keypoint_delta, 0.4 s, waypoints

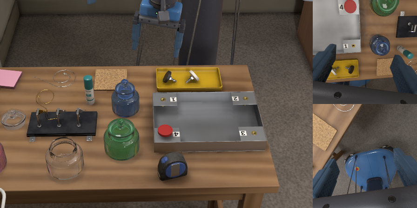R -228 792 1364, -5 99 -15, -74 7 67, 94. L 6 737 1015, -10 99 -7, -98 -9 17, 94. Base. Camera 1000, 1 68 74, 100 -1 0

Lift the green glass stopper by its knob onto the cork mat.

R498501500500499501500500501 L498500501500500499500500499 B495519475
